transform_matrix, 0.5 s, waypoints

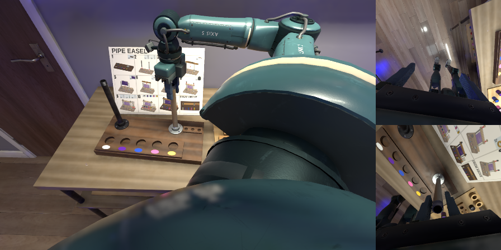R 379 -425 225, 0 0 -100, 15 -99 0, 32. L 376 180 337, 0 0 -100, 0 -100 0, 110. Base. Head -56 48. Camera 73 -65 581, 37 -55 -74, -83 -56 0
right matrix: 0.989 0.151 -0.001 0.379 0.151 -0.989 0.004 -0.425 0.000 -0.004 -1.000 0.225; gripper: 0.032
left matrix: 1.000 0.002 0.000 0.376 0.002 -1.000 0.000 0.180 0.000 0.000 -1.000 0.337; gripper: 0.110
base: 0.000 0.000 0.000
head: -0.976 0.840

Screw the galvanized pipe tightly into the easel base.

right matrix: 0.989 0.150 -0.001 0.379 0.150 -0.989 0.004 -0.425 0.000 -0.004 -1.000 0.225; gripper: 0.000
left matrix: 1.000 0.002 -0.001 0.376 0.002 -1.000 0.000 0.180 -0.001 0.000 -1.000 0.336
